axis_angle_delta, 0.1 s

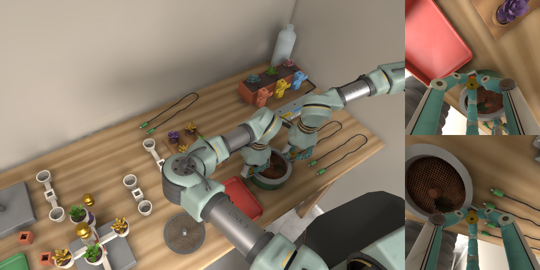R 463 -80 76, 0 0 -100, 2 -100 0, 19, tips 0 -18 147, 15 9 146, -15 10 146. L 468 90 76, 0 0 -100, 100 2 0, 19, tips 0 16 146, 15 -9 146, -16 -10 146. Base. Camera 94 461 918, 54 -27 -80, -41 -91 3

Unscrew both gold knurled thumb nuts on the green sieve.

right position: 0.0 0.0 0.1; rotation: 0.00 0.00 1.00 34.0; gripper: 0.5; thumb: 0.0 1.1 -0.6; index: -1.0 -1.1 -0.7; middle: 1.0 -0.9 -0.7
left position: 0.0 -0.1 0.1; rotation: 0.00 0.00 1.00 33.5; gripper: 0.4; thumb: 0.0 -1.2 -0.6; index: -1.7 0.8 -0.9; middle: 1.6 1.2 -1.0
